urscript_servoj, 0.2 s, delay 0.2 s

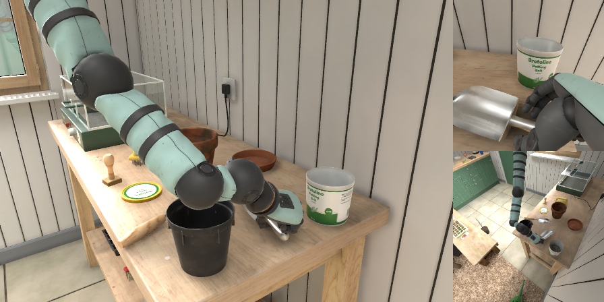R joints -21 30 34 -64 -36 9, 321 374 32, -46 14 -87, 26 97 2, 34, tips 15 22 125, 23 71 125, 5 72 125, -11 40 66, -27 37 60. Torso joints 581. Base. Camera 817 -63 453, -79 50 -36, 55 84 -3
servoj([-0.3731, 0.5274, 0.5911, -1.1236, -0.6353, 0.1572])
rq_move(164)
set_thumb([0.015, 0.022, 0.125])
set_index([0.023, 0.071, 0.125])
set_middle([0.005, 0.072, 0.125])
set_ring([-0.011, 0.040, 0.066])
set_little([-0.027, 0.037, 0.060])
set_torso([0.581])
set_base([0.000, 0.000, 0.0000])

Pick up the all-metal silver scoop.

servoj([-0.3785, 0.5381, 0.5527, -1.1018, -0.6209, 0.1280])
rq_move(202)
set_thumb([0.015, 0.031, 0.125])
set_index([0.022, 0.064, 0.125])
set_middle([0.005, 0.065, 0.125])
set_little([-0.027, 0.038, 0.060])
